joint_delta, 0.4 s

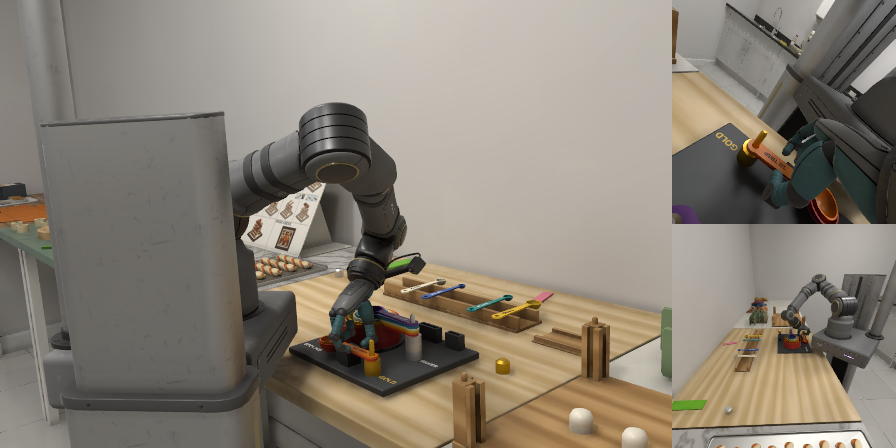R joints 123 64 66 131 -64 97 -139, 87 -210 40, -22 -9 -97, -75 66 10, 15, tips 14 19 90, 14 55 92, 5 37 55. Torso joints 596. Base. Camera -929 -365 444, 97 17 -19, 16 -99 -6

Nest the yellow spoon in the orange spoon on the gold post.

R503494508502508504498499t500501500i499503499m500500507 B500500500
